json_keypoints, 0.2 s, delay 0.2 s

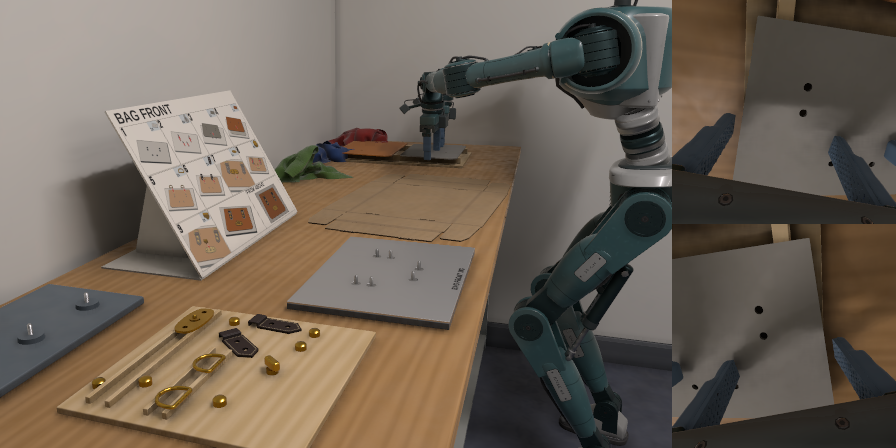R 555 -231 41, -4 11 -99, 30 -95 -12, 92. L 524 -70 40, 1 -12 -99, 9 -99 12, 92. Base. Camera -146 1739 371, 47 -84 -28, -87 -49 -1
{"right": {"points": [559.7, -244.3, 159.9, 537.9, -177.7, 47.6, 571.5, -283.7, 34.0]}, "left": {"points": [522.5, -55.4, 159.6, 528.8, -125.4, 47.3, 519.2, -14.7, 33.6]}, "base": [0.0, 0.0, 0.000]}

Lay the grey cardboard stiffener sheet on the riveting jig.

{"right": {"points": [559.8, -244.4, 160.2, 541.9, -190.1, 46.3, 567.7, -271.4, 35.9]}, "left": {"points": [522.3, -55.5, 159.7, 527.5, -112.6, 45.9, 520.1, -27.6, 35.4]}, "base": [0.0, 0.1, 0.000]}
